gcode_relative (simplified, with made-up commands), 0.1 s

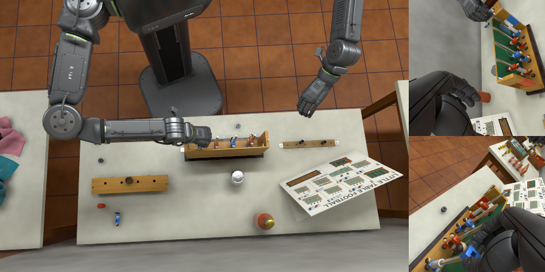R 442 -48 893, -2 -12 -99, 27 96 -12, 9, tips 13 26 104, 18 48 106, 4 48 105, -11 43 102, -23 44 92. L 502 320 990, 33 9 -94, -26 97 0, 50, tips 12 -8 104, 17 -71 105, 4 -71 105, -10 -71 102, -23 -73 92. Base. Camera 658 -115 1946, -20 8 -98, 39 92 0

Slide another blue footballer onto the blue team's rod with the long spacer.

T1 G91 G1 X0.3 Y0.1 Z-1.9 A0.0 B0.0 C0.0 S0.0
T2 G91 G1 X0.0 Y0.0 Z0.0 A0.0 B0.0 C0.0 S50.9
